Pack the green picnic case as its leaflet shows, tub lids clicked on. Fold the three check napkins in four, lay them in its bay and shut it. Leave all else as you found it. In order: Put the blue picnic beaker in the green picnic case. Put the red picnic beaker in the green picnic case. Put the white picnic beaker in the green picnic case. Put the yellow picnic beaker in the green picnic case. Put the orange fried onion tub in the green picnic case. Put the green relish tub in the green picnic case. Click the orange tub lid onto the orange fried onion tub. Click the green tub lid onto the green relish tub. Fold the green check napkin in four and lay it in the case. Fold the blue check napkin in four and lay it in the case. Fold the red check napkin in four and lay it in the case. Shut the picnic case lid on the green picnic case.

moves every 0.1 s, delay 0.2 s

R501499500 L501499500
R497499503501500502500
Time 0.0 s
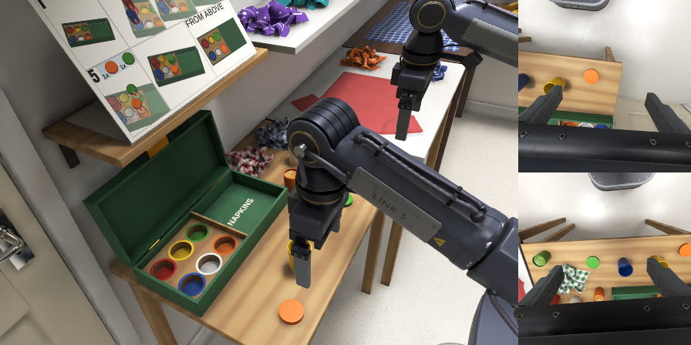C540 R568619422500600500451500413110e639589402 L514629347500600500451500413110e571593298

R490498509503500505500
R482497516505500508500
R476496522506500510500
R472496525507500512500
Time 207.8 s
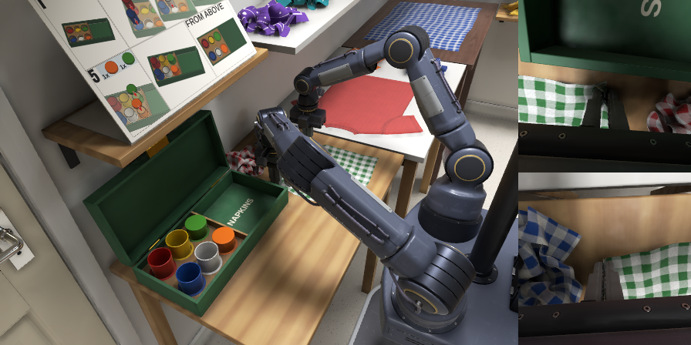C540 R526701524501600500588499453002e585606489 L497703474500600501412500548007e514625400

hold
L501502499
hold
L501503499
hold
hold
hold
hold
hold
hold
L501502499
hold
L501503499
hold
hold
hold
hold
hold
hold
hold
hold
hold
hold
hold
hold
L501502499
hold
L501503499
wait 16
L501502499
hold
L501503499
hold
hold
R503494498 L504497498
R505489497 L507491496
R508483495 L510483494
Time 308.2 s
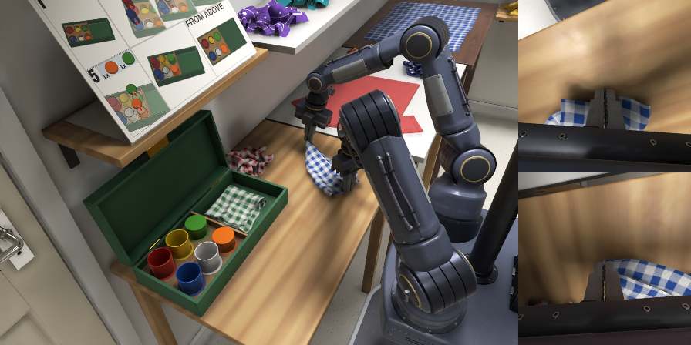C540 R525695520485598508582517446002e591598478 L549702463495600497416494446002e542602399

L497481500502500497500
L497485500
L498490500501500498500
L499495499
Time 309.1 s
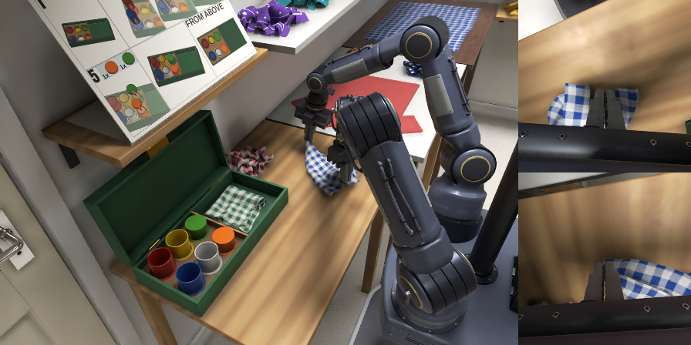C540 R525695520485598508582517446002e591598478 L548693463500600500416500445002e541600393

R508490495499495497500 L498492494502508503500
R512484493499491496500 L498488490502512504500
R515480492499490495500 L497486488502515505500
R518478491499491496500 L497483487502516505500
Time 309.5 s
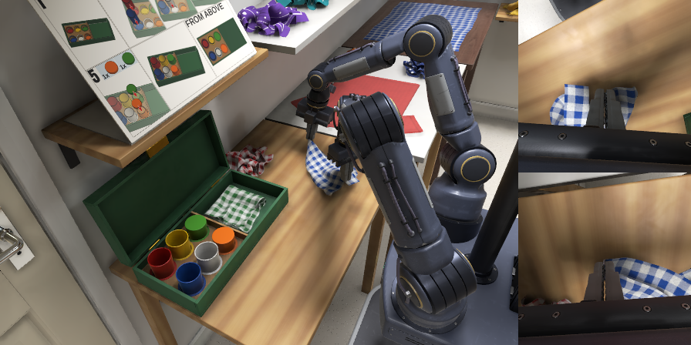C540 R527693519487599507585515449002e593597478 L547691462497600502413498451002e541599391

R520477490499493497500 L497481487501516505500
R522477489501496500500 L498479488500515504500
R524477489 L500478488500515504500
R525477489501500502500 L500477488500514504500
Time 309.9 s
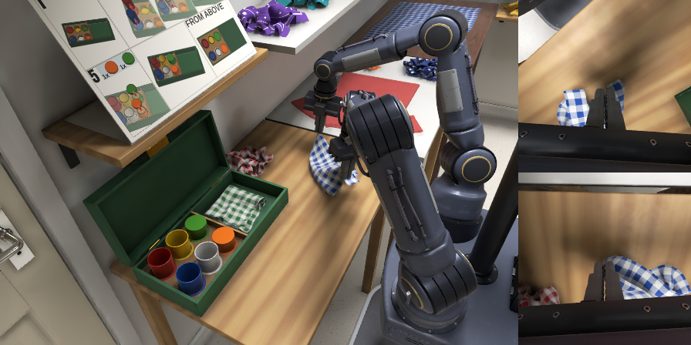C540 R535684516491599505591510460002e601594477 L546684457491599505404493472002e543595383

R525477489501500502500 L500477488500514503500
R525477489502500503500 L500477489500514503500
R524477489502500503500 L501477489500514503500
R524476489501501502500 L502476489500513504500
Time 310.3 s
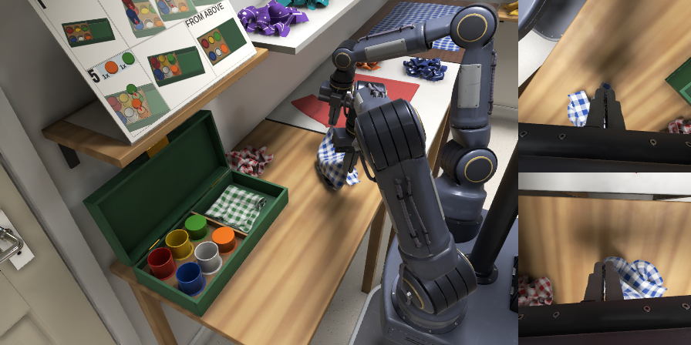C540 R545674512487599507591514460002e617590475 L546674452487599507401488492002e544593375

R523476489501501502500 L503476490500511503500
R523474488501501502500 L503475491499510503500
R522474488501502501500 L504474491499509503500
R522474488500502501500 L505474492499509503500
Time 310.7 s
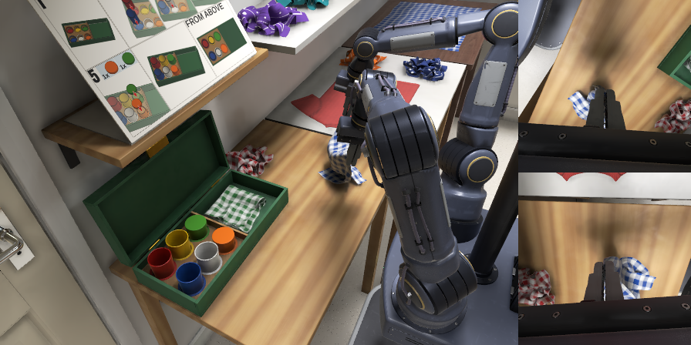C540 R555665508483598509590519460002e635591475 L547665448484598509402483510002e546591367

R521474488500502502500 L506475492500509503500
R522474487501502502500 L506474493500508503500
R522474487501502501500 L506474493499508502500
R522474487501502501500 L505474493499508502500
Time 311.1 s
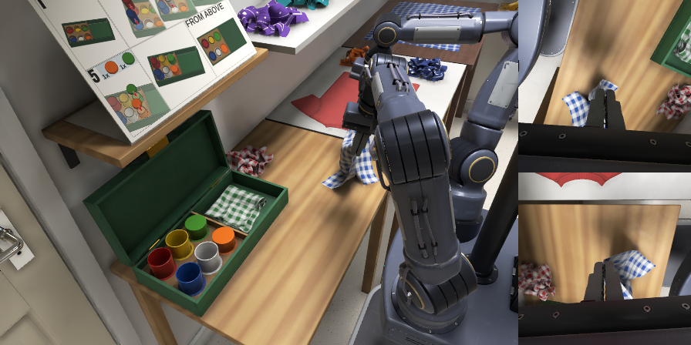C540 R564654504481598510588521457002e649595477 L549654445481598511405479523002e549590363

R521475488500502502500e523513505 L506475493499508503500
R521475487500502502500 L507475492499509503500
R522476487 L508477492500509503500
R525480486501501501500 L511481490500508502500
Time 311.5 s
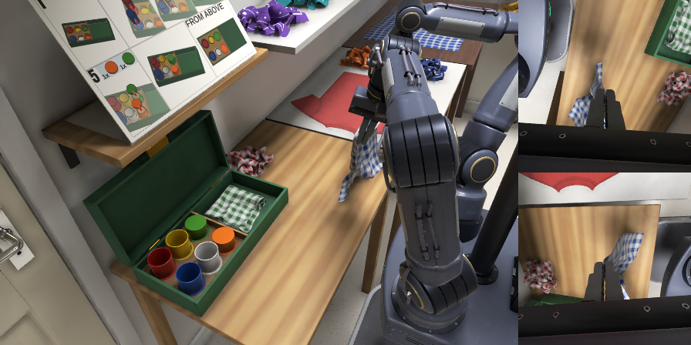C540 R575642499478597512586524455002e662602479 L552642443479597511410476536002e551590359

R527484484501501501500 L515484488499506502500
R529491483 L519490486499504501500
R529496482 L522496485500503501500
R526500483500500500500 L523500485
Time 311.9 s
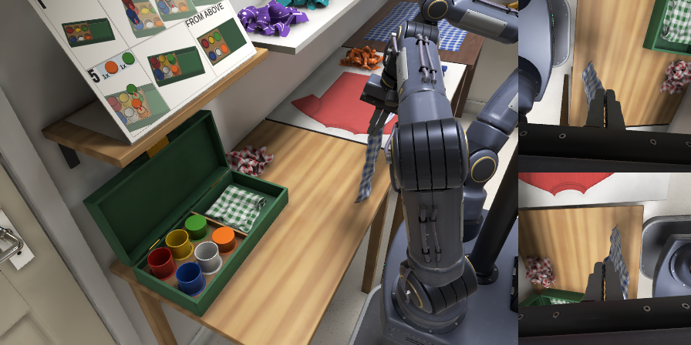C540 R584636494477597513585526454002e669606479 L557636439477597513414474543002e552589356

R523501485 L521501487499501500500
R518501488 L516501490499501500500
R512501491 L511501493
R506501495 L506501495
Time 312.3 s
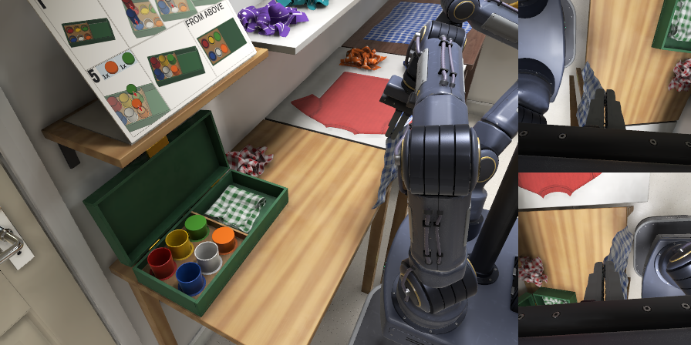C540 R595636488477596513585527454002e678613479 L566636434477597513415474546002e555589353

R502500498
hold
L499499500
hold
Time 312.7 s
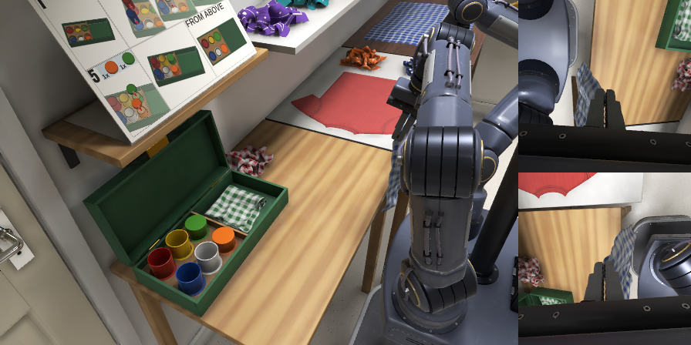C540 R598636487477596513585526454002e680615479 L568636433477596513415474546002e555589352

hold
R499499499
L499500500
R499499499
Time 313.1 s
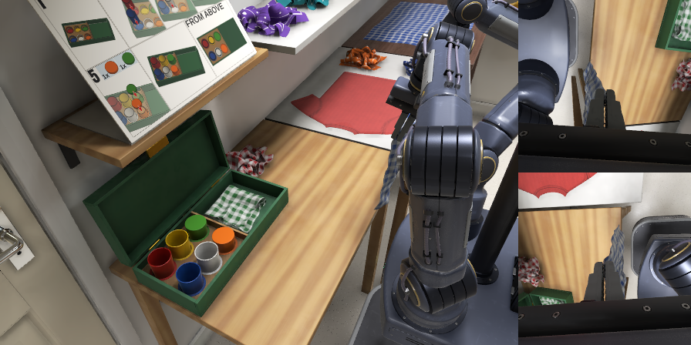C540 R597636487477597513585526454002e680615479 L568636433477597513415474546002e555589352

hold
hold
hold
R500500500 L499499498
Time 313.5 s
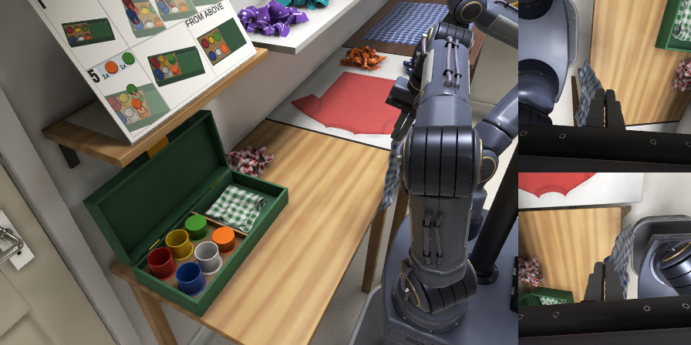C540 R597636487477597513585526454002e680615479 L568636433477597513415474546002e555589352

R501500501 L499499497
L499500497
R501499501 L499500497
R501499501 L498500497
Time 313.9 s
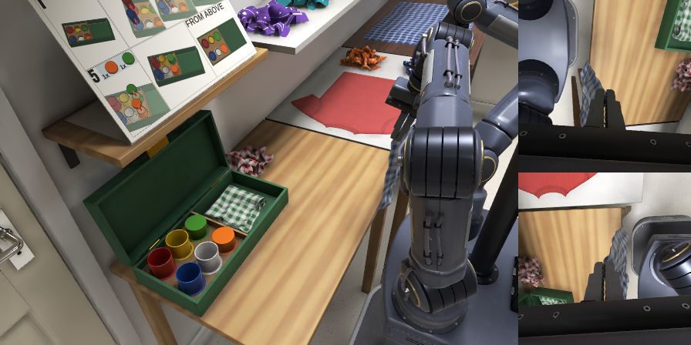C540 R597636487477597513585526454002e680615479 L567636432477597513415474546002e555589352

R501499502 L498500497
R501500502 L499500497
R501500501 L499500497
R501500501
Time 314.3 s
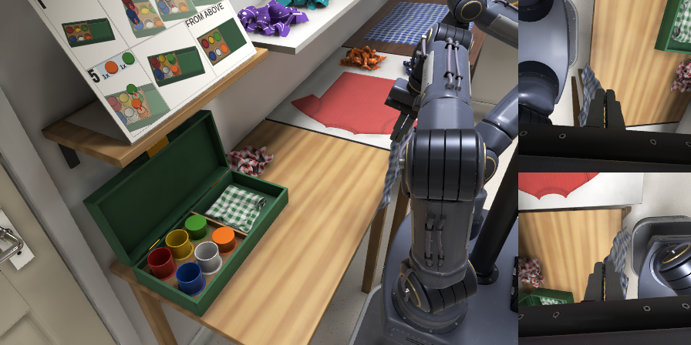C540 R598636488477597513585526454002e680615479 L567636432477597513415474546002e555589351

R501499501 L498499497
R501499501 L498499497
R502499501
R500500499
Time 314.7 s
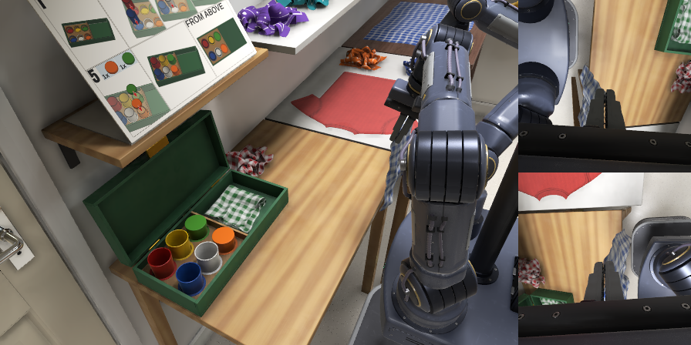C540 R598636489477597513585526454002e680616479 L566636431477597513415474546002e556589350

hold
hold
hold
hold
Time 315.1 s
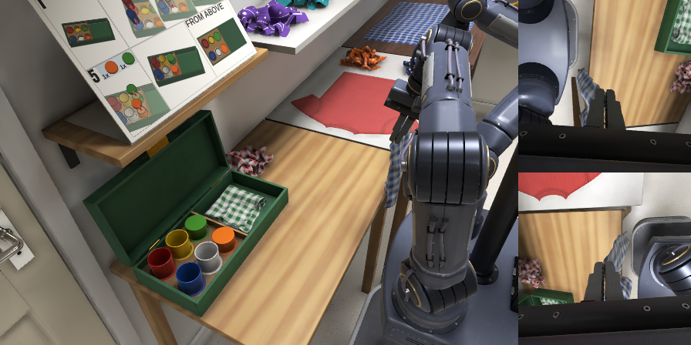C540 R598636489477597513585526454002e681616479 L566636431477597513415474546002e556589349

hold
hold
hold
hold
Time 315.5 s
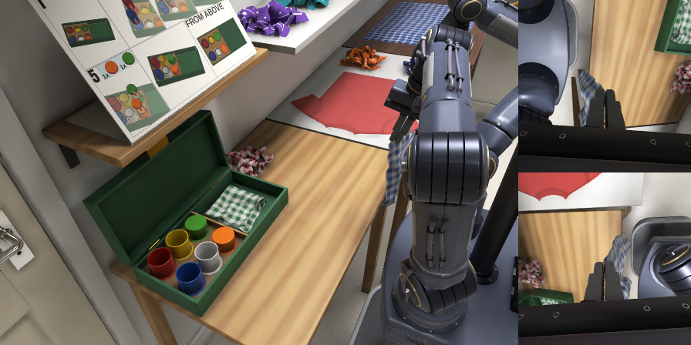C540 R598636489477597513585526454002e681616479 L566636431477597513415474546002e556589349

hold
hold
hold
hold
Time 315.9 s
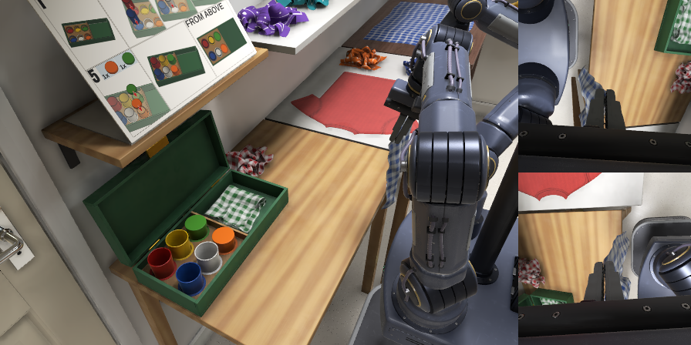C540 R598636489477597513585526454002e681616479 L566636431477597513415474546002e556589349

hold
R501506499 L502506500
R503513500 L504514501
R504522500 L505522502500501500500
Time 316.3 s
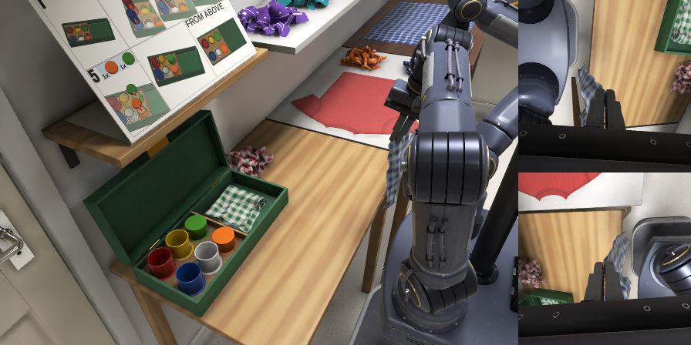C540 R598637489477597513585526454002e681616479 L566637431477597513415474546002e556589349

R502526501 L503526503
R494524506 L495524507
R485517511 L486518511
R478511514 L478512514
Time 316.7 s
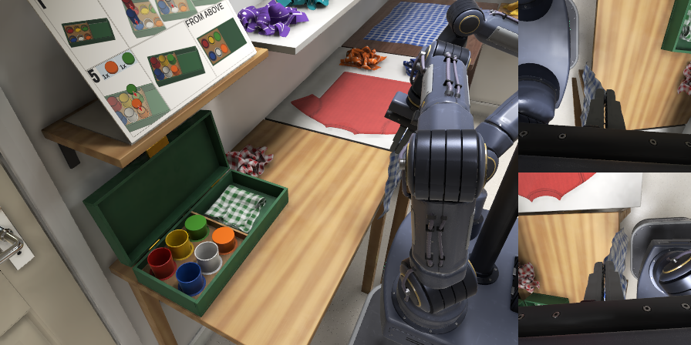C540 R599645489477597513585526454002e684619478 L568645432477597513416474547002e555589350

R475506514500500500500 L475506515
R473502515 L474502515
R473501515 L474502515
R473502515 L473503515
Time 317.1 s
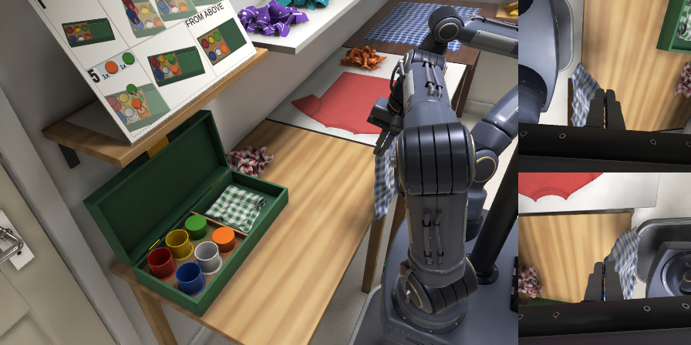C540 R590650495478597512585526453002e679615479 L559650438477597513415474547002e553589354

R474504515 L474505515
R475507514500500500500 L475508514500500500500
R476511513 L476511514
R478514512500500500500 L478514512
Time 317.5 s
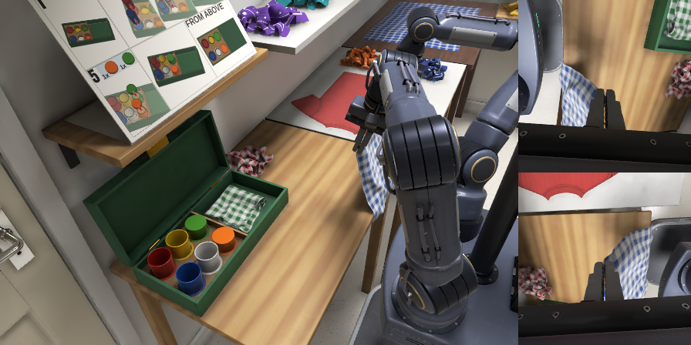C540 R579651501478597512585525453002e669606480 L547652444478597513415474547002e550590358

R480517512500500500500 L479517512500500499500
R480518512 L480518511
R480518512500500499500 L479518511500500499500
R480517511 L480518511
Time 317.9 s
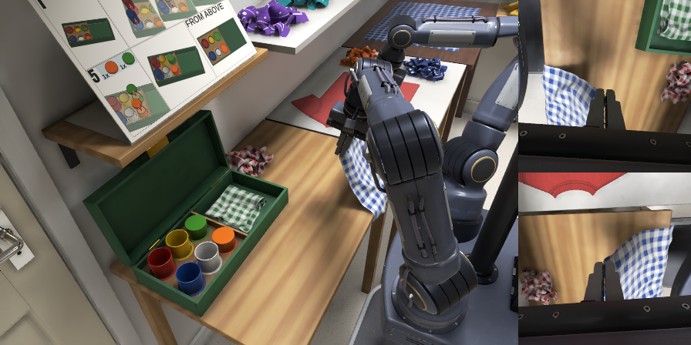C540 R569658506478597512585524453002e659600479 L538658449479597512415476547002e546591364

R480518510 L480518511499500499500
R480519511500500500500 L481519511
R480518512499500499500 L480519512
R481517511 L481518511
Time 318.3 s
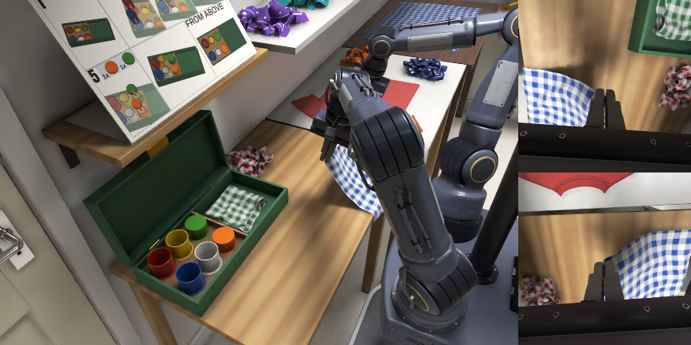C540 R560666511480597511585523453002e646594477 L529666454480597511415477547002e542593370

R480518511 L480518511500500499500
R480518511500500500500 L480518511
R480518512500500499500 L480518512500500499500
R480518512499500499500 L480518512499500499500
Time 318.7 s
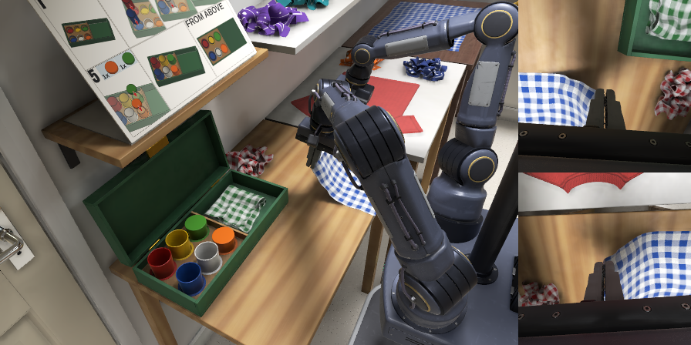C540 R552674516481598510586522453002e630590475 L520674458481598511414478547002e537596376

R480518511499500498500e458503501 L479518511499500498500
R480517511499500497500 L479517512498500497500
R479516511498500497500 L479517511498500496500
R480516512498500497500 L480517512498500496500
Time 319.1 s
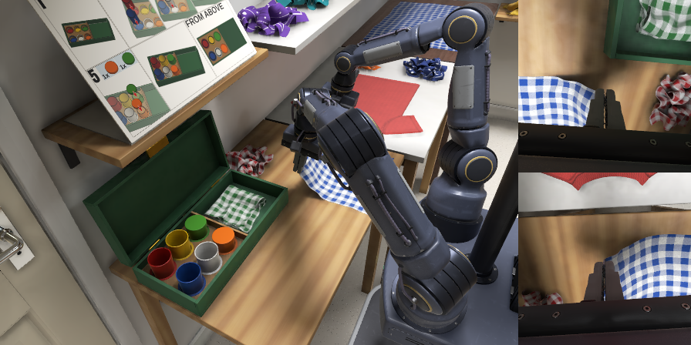C540 R543682521484598509586518453002e613591475 L512682463484598509414481547002e531601383

R479516512498500496500 L480517512498500496500
R480516511498500496500 L481516512498500497500
R480516511498500496500 L480516511498500497500
R482514511498500497500 L482514510498500497500
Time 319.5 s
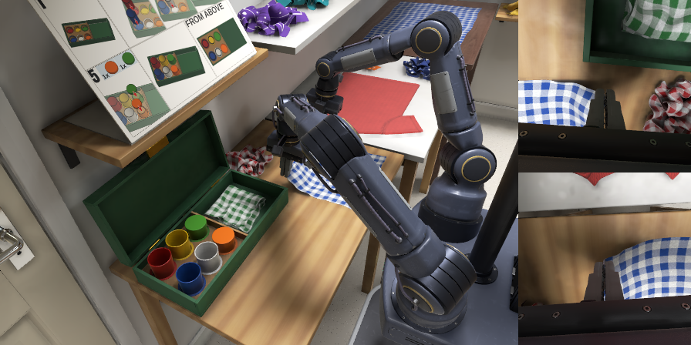C540 R534689525490599506587512452002e597595477 L503689468490599506413488548002e525608390

R484512509498500498500 L484512509499500497500
R489509507499500498500 L489509506499500498500
R492506504499500498500 L492506504499500498500
L496503502
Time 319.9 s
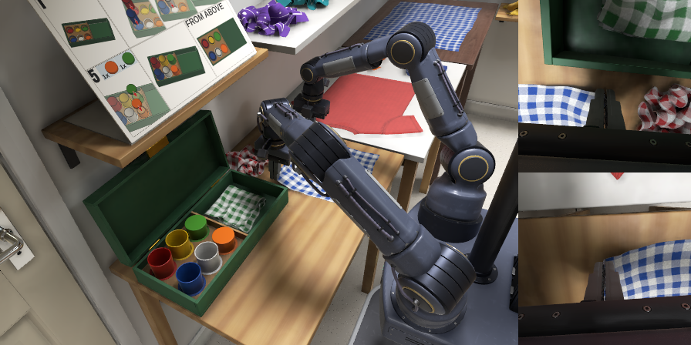C540 R527695530494600503587506452002e585602481 L495695472494600503413493548002e520616397

R499500500 L499501500
hold
hold
hold
hold
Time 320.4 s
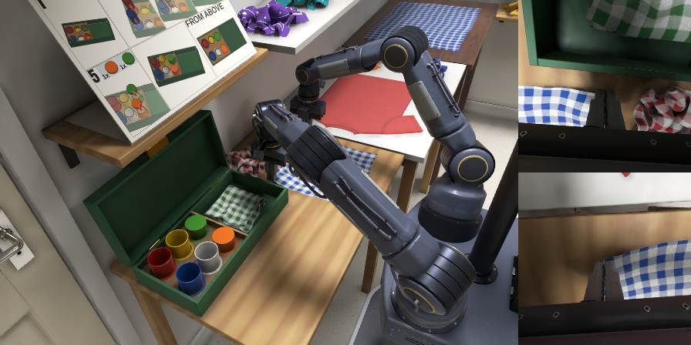C540 R525696530496600502587505452002e582605482 L494697473496600503412495548002e518619399

R502499499 L501498499
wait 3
R505494497 L505495496
R510489494 L510491493
R516485490499500499500 L517486490499500499500
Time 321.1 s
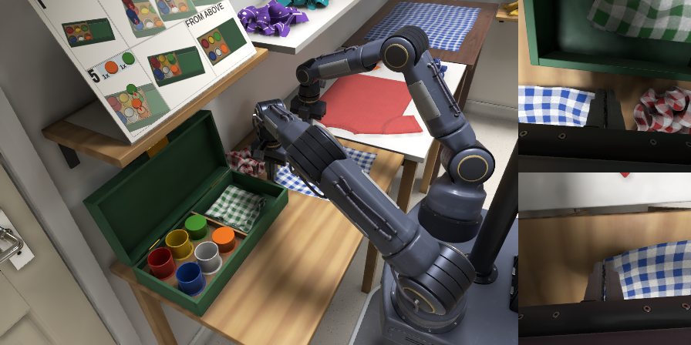C540 R525696530496600502587505452002e582604482 L494696473496600503412495548002e518619399

R520484487e515488490 L521485487
R522485486499500498500 L523486485499500498500
R524487485 L524487485499501498500
R525490484499500498500 L525489485499500498500
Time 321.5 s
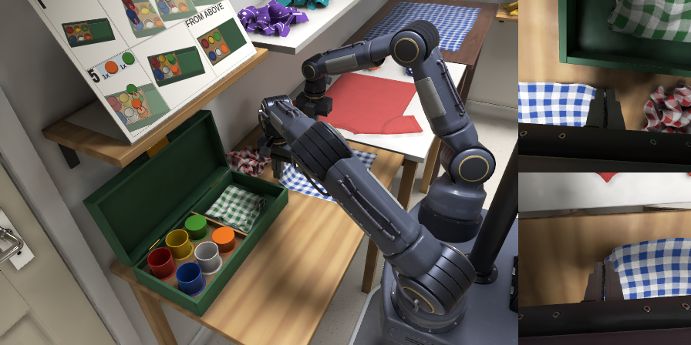C540 R531691527497600501587504452002e588600480 L500692470497600502412496548002e521614395

R526492484499500498500 L526491484499500498500
R526494484 L526494483
R526496484 L526497484
R526498483 L527499484
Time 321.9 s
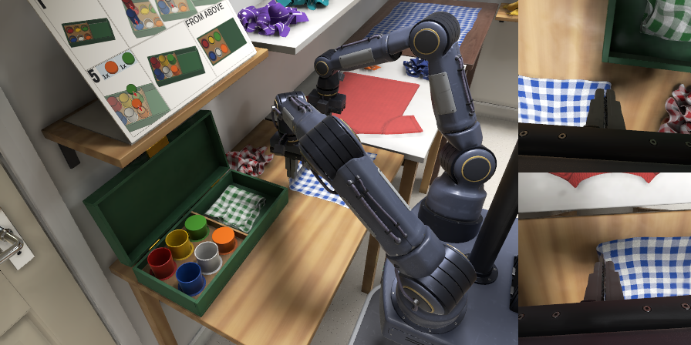C540 R543687521499600500588501452002e600594476 L511687463499600500412499548002e525607388

R525500484 L525500484
R524501485 L524500485
R521501487 L521501487
R516501490 L516501490
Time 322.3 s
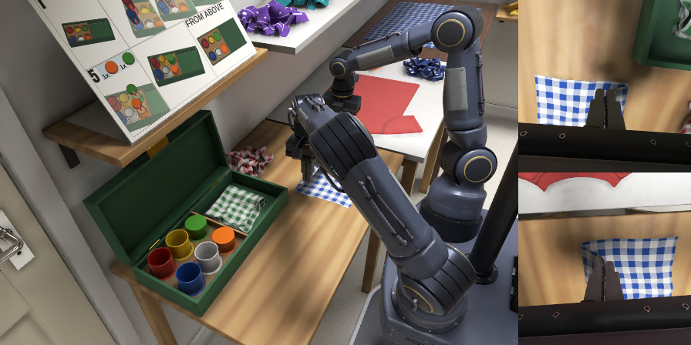C540 R553687515499600500588501452002e612591475 L522687457500600500412499548002e529602383

R511500493 L511501493
R506500496 L505500496
hold
hold
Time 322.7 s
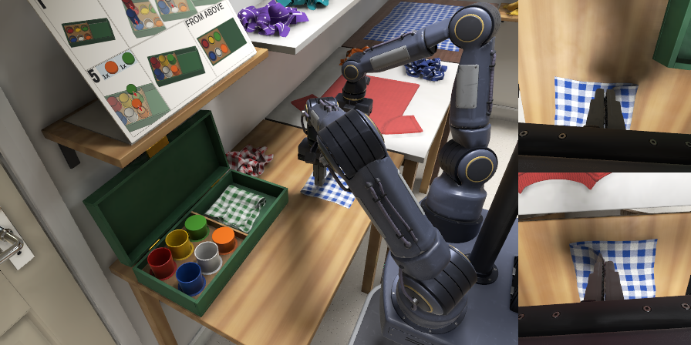C540 R559687512499600500588501452002e617590474 L528687455500600500412499548002e531601381

hold
R503501497 L504501498e497502500
R507504495 L507504496
R511506493 L510507493
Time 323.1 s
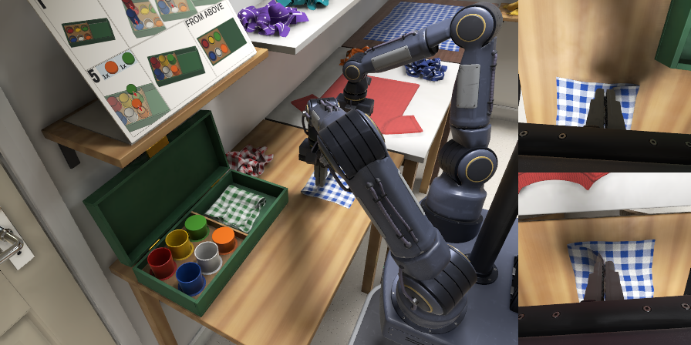C540 R560687512500600500588501452002e618590474 L528687454500600500412500548002e531601381

R513508492 L512509492
R513508491500500499500 L514509492
R513509491 L514509492
R513510492 L513510492
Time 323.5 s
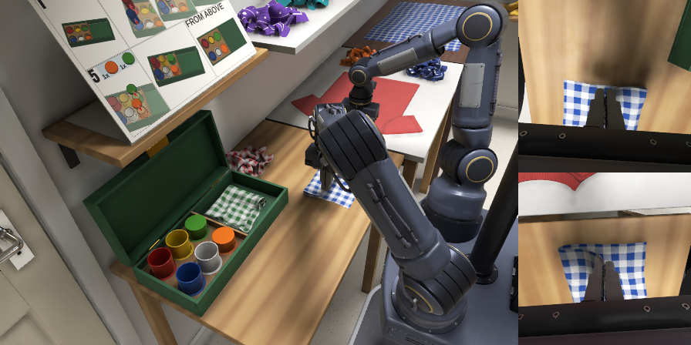C540 R564690509500600500588501452002e621590475 L533691452500600500413500548002e531600380

R513511493 L512511493
R512512493 L511512493499500499500
R510512493 L510512494
R509512494 L508511494
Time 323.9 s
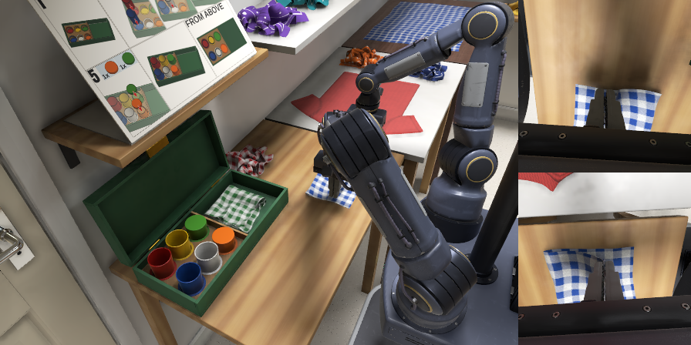C540 R569695506500600500588500452002e624590475 L538695449500600500413500548002e532600380

R508511495 L507510495
R506508496 L506508496
R504505497 L504505497
R502502498 L502502498
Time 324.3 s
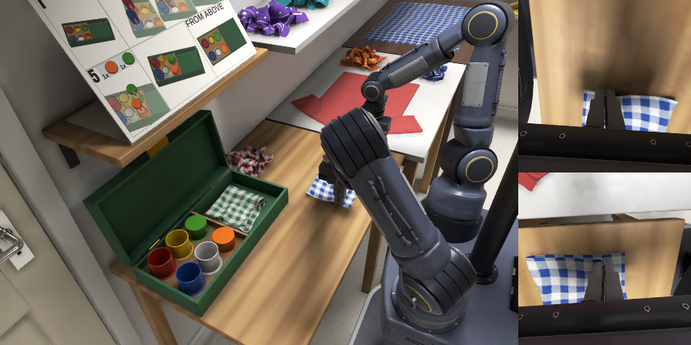C540 R573700504500600500588500452002e624590475 L541700448501600499412501548002e532600382

hold
hold
hold
R500499499499500500528 L501500499501500501528
hold
